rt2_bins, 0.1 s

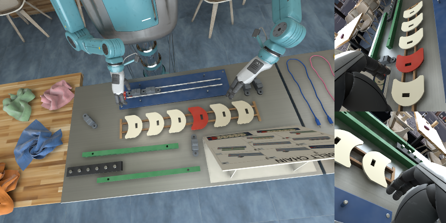R 378 -101 78, 0 1 -100, 96 -29 0, 60, tips 15 9 124, 21 84 125, 4 84 125. L 452 384 153, 0 0 -100, -59 81 -1, 96, tips 15 12 123, 21 -106 124, 4 -106 125. Base. Camera 755 119 736, -38 -5 -93, 11 99 -10

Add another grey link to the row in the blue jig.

0 135 108 128 128 129 114 96 128 128 128 128 128 128 128 128 128 128 128 128 128 128 128 0 128 128 128 128 128 128 128 128 128 128 128 128
